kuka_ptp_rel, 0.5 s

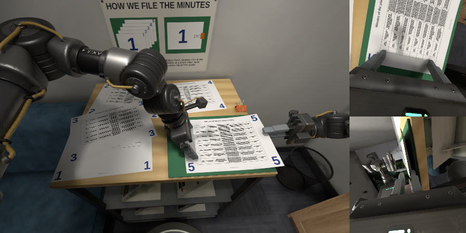R joints 73 72 -96 98 -18 60 -40, 454 -301 33, -4 98 -19, 2 -19 -98, 18. L joints 99 11 -97 117 -58 -4 112, 422 -44 22, 4 -42 -91, -100 -10 0, 110. Torso joints 623. Base. Head 2 48. Camera 128 3 467, 67 2 -74, 3 -100 0

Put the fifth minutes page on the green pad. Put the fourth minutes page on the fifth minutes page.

R: PTP_REL {A1 7.14, A2 1.71, A3 -0.36, A4 -2.86, A5 -8.38, A6 4.39, A7 -1.80}
R: GRIP(57.6)
L: PTP_REL {A1 2.64, A2 0.33, A3 1.93, A4 -0.45, A5 -1.04, A6 3.34, A7 0.83}
